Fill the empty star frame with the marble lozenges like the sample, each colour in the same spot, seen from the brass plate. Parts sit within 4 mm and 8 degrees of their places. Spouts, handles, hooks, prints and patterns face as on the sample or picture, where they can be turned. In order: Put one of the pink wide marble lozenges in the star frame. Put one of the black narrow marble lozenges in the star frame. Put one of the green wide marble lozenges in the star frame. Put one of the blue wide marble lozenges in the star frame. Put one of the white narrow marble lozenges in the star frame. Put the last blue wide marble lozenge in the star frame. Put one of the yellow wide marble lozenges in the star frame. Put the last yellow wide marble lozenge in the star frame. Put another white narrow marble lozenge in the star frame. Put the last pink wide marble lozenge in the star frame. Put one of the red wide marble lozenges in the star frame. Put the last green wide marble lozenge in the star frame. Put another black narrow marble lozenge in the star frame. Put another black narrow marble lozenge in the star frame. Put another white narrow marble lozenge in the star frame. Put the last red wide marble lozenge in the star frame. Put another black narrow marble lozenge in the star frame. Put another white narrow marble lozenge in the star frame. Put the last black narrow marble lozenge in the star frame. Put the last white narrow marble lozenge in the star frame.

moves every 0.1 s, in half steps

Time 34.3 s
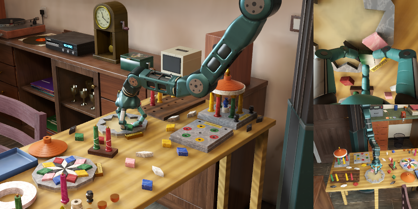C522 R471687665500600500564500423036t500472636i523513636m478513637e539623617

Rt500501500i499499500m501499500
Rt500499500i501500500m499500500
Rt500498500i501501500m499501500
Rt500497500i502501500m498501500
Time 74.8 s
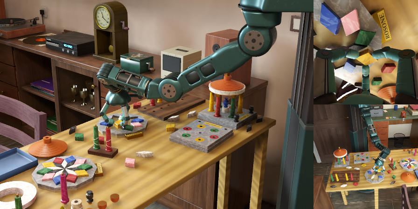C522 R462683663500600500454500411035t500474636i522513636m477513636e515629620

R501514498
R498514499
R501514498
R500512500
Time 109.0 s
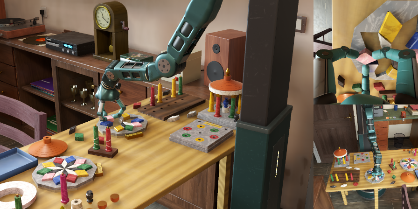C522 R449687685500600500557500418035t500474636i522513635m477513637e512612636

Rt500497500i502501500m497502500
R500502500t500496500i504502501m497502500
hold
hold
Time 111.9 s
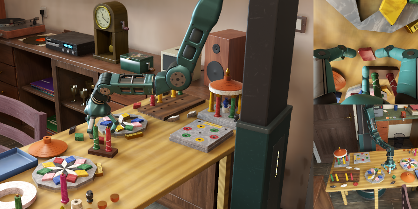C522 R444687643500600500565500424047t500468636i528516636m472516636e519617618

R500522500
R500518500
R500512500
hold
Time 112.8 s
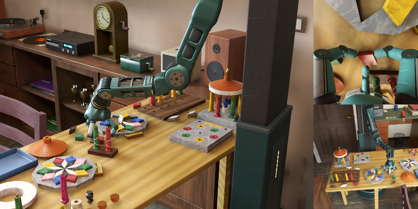C522 R444691643499600500566500425041t500471636i525515636m475515636e518617618

Rt500505500i496498500m504498500
Ri496498500m504498500
Rt500499500i499500500m501500500
Rt500500499i497498498m503498498
Rt500502498i496498497m504498497
R500496500t500504498i495497497m505497497
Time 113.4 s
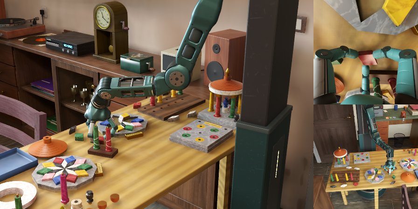C522 R444691643499600500566500425037t500473636i523513636m477513636e518617618

R500486500
R500478500500506500500t500503499
R502478501500516500500i495497498m505497498
R500478503500524500500t500504498m506497497
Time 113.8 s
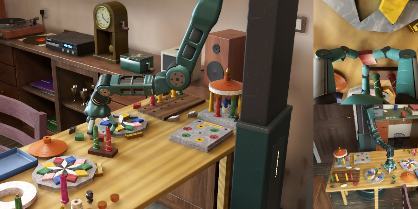C522 R444687643499600500561500421036t500473636i522513636m478513636e519617618

R500478503500532500500t500505498i494496497m507496497
R501480506500536497500
R502482507500536497500
R504484511500536500500m507496496
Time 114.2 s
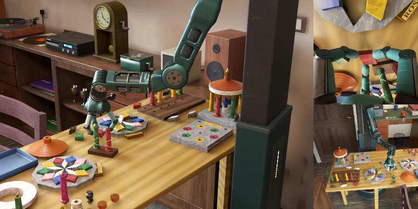C522 R444683644500600500540500408036t500473636i522513636m478513636e516616618

R506484515500536500500
R507486516500536500500
R509488518500536500500
R509490520500536500500
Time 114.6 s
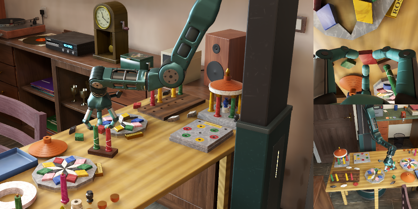C522 R446680647499600500514500401036t500473636i522513636m478513636e513615619

R508492522501536498500
R509494523500536497500
R509496523498536499500
R511496524500538500500
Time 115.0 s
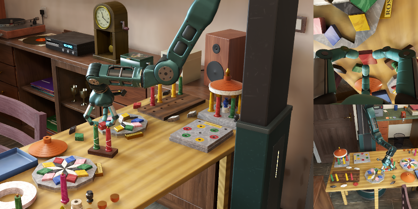C522 R447679652500600500487500401036t500473636i522513636m478513636e509613621

R513498526501536498500
R513500529500536500500
R512500530500536500500
R513502531500536500500
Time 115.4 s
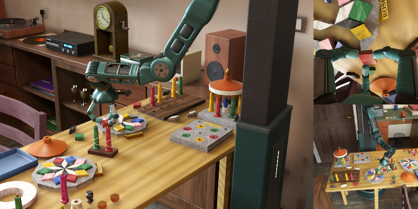C522 R450679658500600500461500408036t500473636i522513636m478513636e506611625

R513502534500536500500
R515506533500534500500
R513508531501530498500
R511512524501526498500
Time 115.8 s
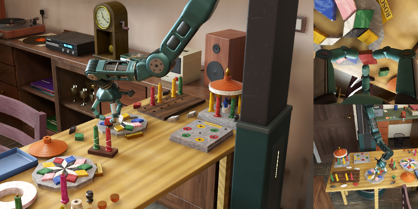C522 R453680665500600500439500421036t500473636i522513636m478513636e503608629

R507512516500518500500
R504512508500510500500
R500508503500504500500
R500504500
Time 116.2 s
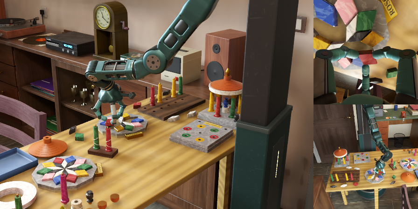C522 R454682668500600500432500427036t500473636i522513636m478513636e501606631

hold
hold
R498504499500502500500
R497510497500504500500
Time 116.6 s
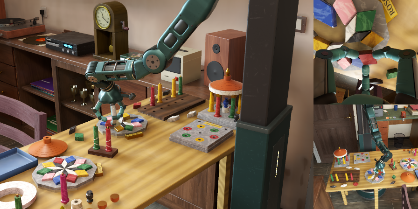C522 R454683667500600500431500427036t500473636i522513636m478513636e500606631

R496516499
R497518500
R498516499
R500514497
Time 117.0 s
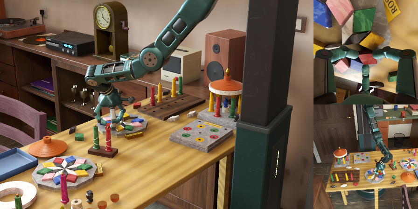C522 R453687667500600500431500428036t500473636i522513636m478513636e498605632

R498508499
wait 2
Rt500504498i496496498m505496497
Rt500501499i498499499m502499499
Rt500499500i501500500m499500500
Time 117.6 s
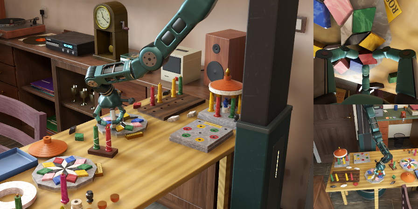C522 R453688667500600500431500428036t500473636i522513636m478513636e498604632

Rt500498500i501501500m499501500
Rt500498500i502501500m498501500
Rt500497500i504502500m496502500
hold
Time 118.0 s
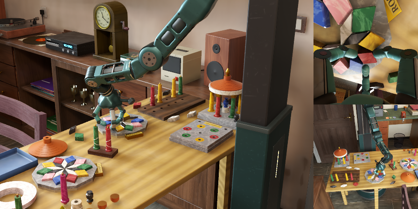C522 R453688667500600500431500428041t500470636i525514636m475514636e497604632

hold
hold
hold
R500486500500498500500t500499500i501501500m498501500
R497472497500494500500
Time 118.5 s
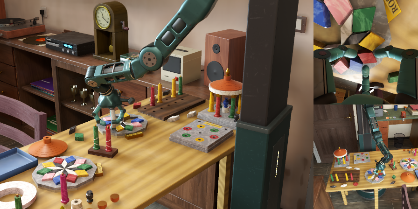C522 R453687667500600500431500427045t500469636i527515636m474515636e498605632

R486468491500486500500t500499500
R477470484500476500500
R466470478500470500500
R457474473500466500500
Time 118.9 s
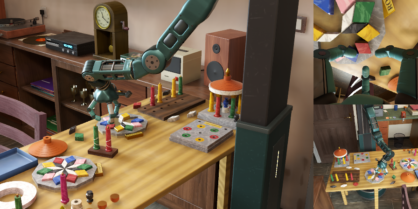C522 R449680664500600500443500418047t500468636i527516636m472516636e499606629

R453478472500466500500
R453480472500466500500
R453482469500466500500
R453484469499466502500
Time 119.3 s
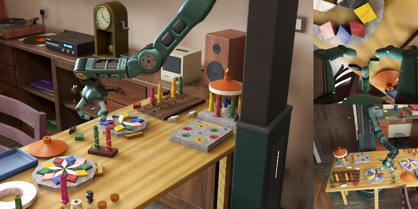C522 R439676658500600500466500406047t500468636i527516636m472516636e495604626

R453484469499466502500
R454484470500466500500
R457484473500470500500
R463488475500474500500
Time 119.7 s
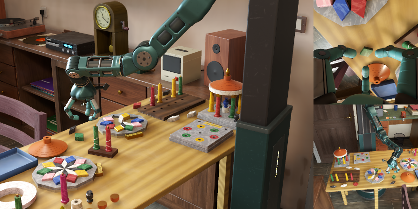C522 R429672652500600500490500401047t500468636i527516636m472516636e491601623

R473490483499480502500
R482494488499486502500
R491496495500492500500
hold
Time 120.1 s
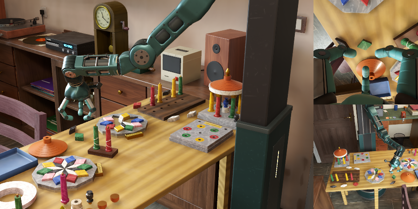C522 R425671649500600500501500400047t500468636i527516636m472516636e489599622

hold
hold
R500506500
R500518500e503520500
R500534500e503540500
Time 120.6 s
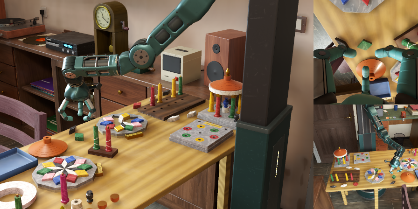C522 R425672649500600500501500400047t500468636i527516636m472516636e488600622

R500546500e503550500
R500550500e500546500
R500548500e500544500
R500536500e503546500
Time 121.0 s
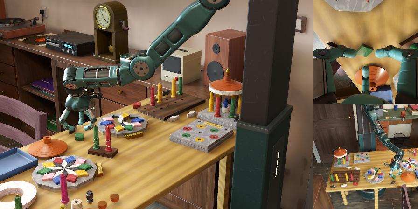C522 R425683649500600500501500400047t500468636i527516636m472516636e489610622

R500520500e503530500
hold
hold
hold
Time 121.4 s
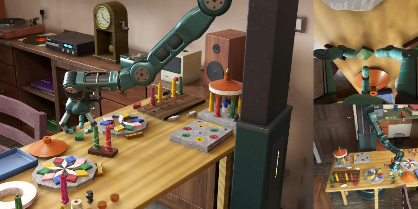C522 R425685649500600500501500400047t500468636i527516636m472516636e489614622

hold
hold
R501506498500504500500
R503514497502508501500
R503520497
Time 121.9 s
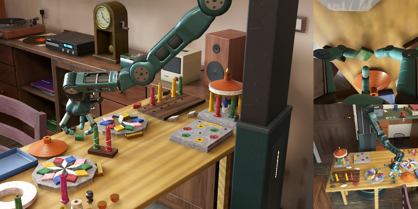C522 R425687648500600500498500400047t500468636i527516636m472516636e488614622

R501522498500502500500
R500518500
R500512500
R500506500
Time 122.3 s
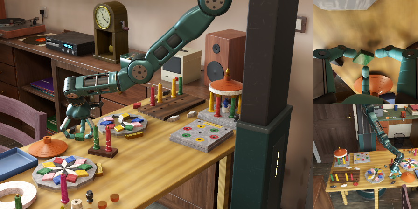C522 R425691648500600500497500400047t500468636i527516636m472516636e487612622

hold
hold
Rt500502500i498499500m502499500
Rt500504500i496498500m504498500
hold
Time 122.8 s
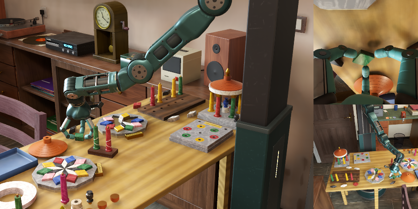C522 R425691648500600500497500400044t500470636i526515636m474515636e487612622

Rt500505500i496498500m504498500
Rt500504500i496498500m504498500
Rt500501500i496498500m501500500
Rt500498500i499499500
